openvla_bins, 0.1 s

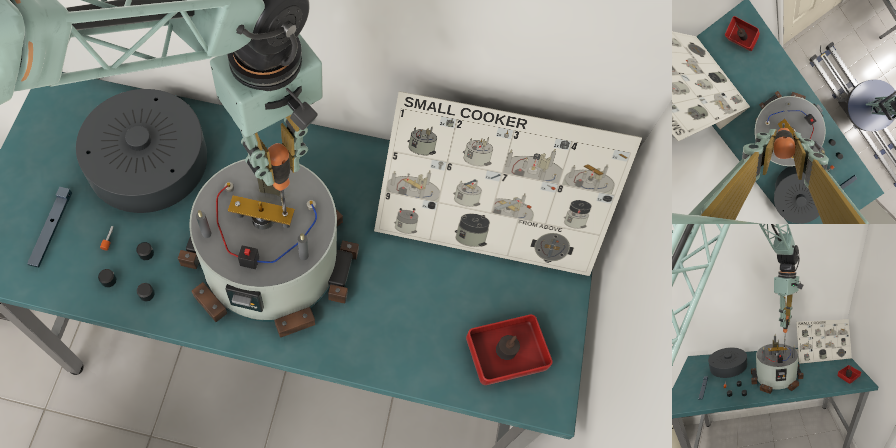R -87 -92 1182, 0 45 89, -84 48 -24, 32. Base. Camera 2141, 0 -44 -90

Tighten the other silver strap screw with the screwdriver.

129 128 128 130 142 156 1 128 128 128
